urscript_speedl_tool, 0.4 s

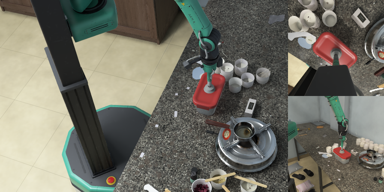R 120 1327 1124, 1 100 1, 39 0 -92, 0. Camera 1402, -8 76 64, 99 10 0

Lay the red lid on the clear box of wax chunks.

speedl(in_tool([0.001, 0.001, 0.029, 0.00, -0.01, 0.01]), a=5)
rq_move(0)
